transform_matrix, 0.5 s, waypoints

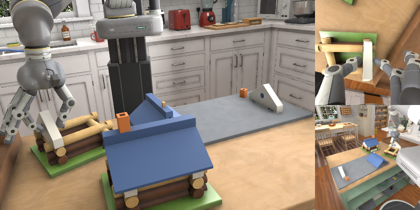R 682 -156 122, 3 -6 -100, 60 -80 6, 32, tips 0 -28 175, 30 105 171, 0 26 178, -30 106 171. Base. Camera 1346 147 410, -93 -1 -36, 2 100 -7
matrix: 0.798 0.602 0.025 0.682 0.602 -0.796 -0.061 -0.156 -0.017 0.064 -0.998 0.122; gripper: 0.032; thumb: 0.000 -0.028 0.175; index: 0.030 0.105 0.171; middle: 0.000 0.026 0.178; ring: -0.030 0.106 0.171
base: 0.000 0.000 0.000

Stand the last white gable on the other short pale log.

matrix: 0.798 0.602 0.026 0.681 0.602 -0.796 -0.061 -0.153 -0.016 0.064 -0.998 0.142; gripper: 0.034; thumb: 0.000 -0.029 0.175; index: 0.030 0.124 0.158; middle: 0.000 0.027 0.178; ring: -0.030 0.124 0.157
